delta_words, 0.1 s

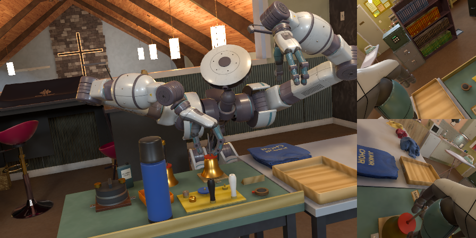R 67 370 1244, 1 100 -1, 90 -1 -43, 41, tips 22 28 153, 34 89 155, 9 90 155. L 368 139 1213, 0 100 0, -19 0 98, 119, tips 21 14 152, 30 -130 154, 6 -130 154. Base. Camera 483, -2 19 98, 99 11 0

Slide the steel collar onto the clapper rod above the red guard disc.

R left 24 up 3 near 40 ccw 4 close 7t500501500i500499500m500498500 L left 1 down 1 near 1 tipaway 0 B500500500
